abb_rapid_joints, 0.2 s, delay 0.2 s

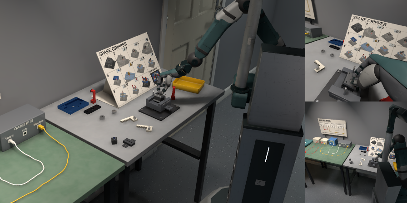R joints -94 31 121 -16 43, -16 551 97, -42 20 -88, 47 88 -3, 0, tips 14 39 124, 16 56 125, 7 44 64. Torso joints 669. Base. Camera -1750 290 1017, 86 15 -49, 20 -98 6
MoveAbsJ [-94.4,30.8,121.5,-16.2,42.6], vmax, fine, tool0;
g_MoveTo 0.0;
Set_thumb [14.4,38.8,124.0];
Set_index [16.1,55.8,125.3];
Set_middle [6.7,44.4,63.9];
Set_torso [668.5];
Set_base [0.0,0.0,0.0];

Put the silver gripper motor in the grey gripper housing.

MoveAbsJ [-94.7,30.7,121.4,-16.0,42.9], vmax, fine, tool0;
Set_thumb [15.9,49.0,120.5];
Set_index [17.5,45.7,121.6];
Set_middle [6.7,44.3,63.4];
Set_base [-0.1,0.0,0.0];
